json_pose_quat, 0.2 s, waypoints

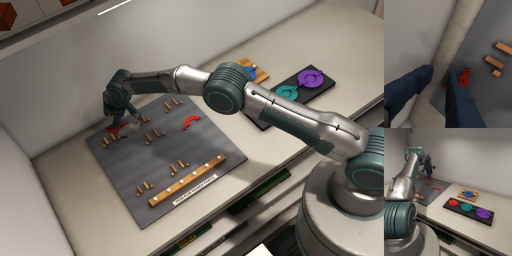R 795 388 39, 38 16 -91, -91 -12 -40, 30. Base. Camera -142 602 1074, 54 -30 -78, -60 -79 -11
{"arm": {"position": [0.795, 0.388, 0.039], "rotation": [0.190, -0.741, 0.638, -0.095], "gripper": 0.030}, "base": [0.000, 0.000, 0.000]}

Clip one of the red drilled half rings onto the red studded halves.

{"arm": {"position": [0.795, 0.388, 0.032]}}
